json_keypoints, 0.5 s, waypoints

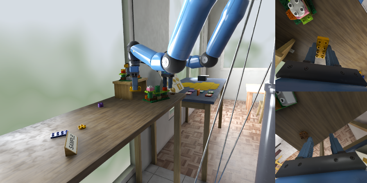R 541 -311 962, 0 0 -100, 94 -34 0, 50. L 536 67 1018, 1 1 -100, -60 80 0, 30. Base. Camera -88 787 1198, 63 -75 -21, -77 -64 -4
{"right": {"points": [540.4, -311.2, 1082.2, 507.9, -298.9, 962.2, 573.3, -322.9, 962.2]}, "left": {"points": [535.4, 66.7, 1137.5, 520.9, 87.5, 1017.6, 551.3, 47.4, 1017.5]}, "base": [0.0, 0.0, 0.000]}

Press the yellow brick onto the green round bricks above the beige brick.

{"right": {"points": [540.3, -310.6, 1082.4, 507.5, -299.1, 962.4, 573.2, -322.2, 962.4]}, "left": {"points": [510.5, -28.5, 1164.2, 502.0, -23.6, 1044.2, 519.2, -33.8, 1044.2]}, "base": [0.3, 0.1, 0.000]}
